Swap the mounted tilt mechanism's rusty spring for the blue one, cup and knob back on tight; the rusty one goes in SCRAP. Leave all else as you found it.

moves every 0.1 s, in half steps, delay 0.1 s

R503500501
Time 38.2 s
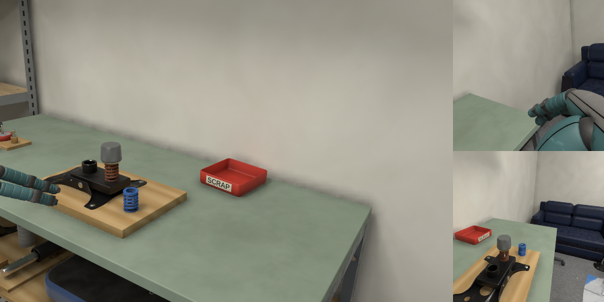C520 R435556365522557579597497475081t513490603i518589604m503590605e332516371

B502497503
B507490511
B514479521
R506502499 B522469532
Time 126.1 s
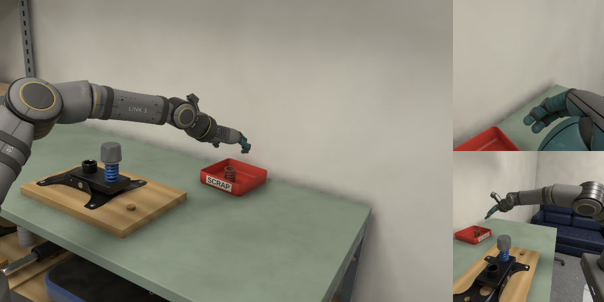C520 R507586503512567573599500485060t513503604i518575606m504575605e416546421

hold
hold
hold
hold
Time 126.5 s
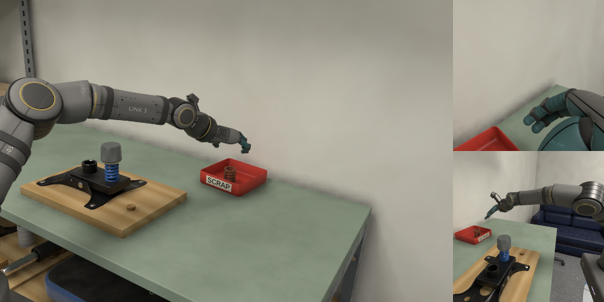C520 R507586503512567573599500485060t513503604i518575606m504575605e416546421

done
